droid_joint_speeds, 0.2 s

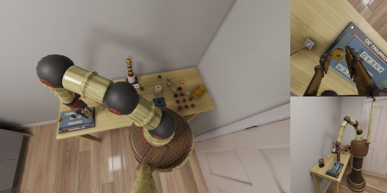R joints -18 45 22 91 1 22 15, 580 187 90, -1 1 -100, -4 100 1, 39. Torso joints 548. Camera 19 147 1070, 26 -34 -90, -79 -62 1

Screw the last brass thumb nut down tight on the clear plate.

[-0.01, 0.00, 0.03, -0.04, -0.02, 0.04, -2.00, 0.70, 0.000]
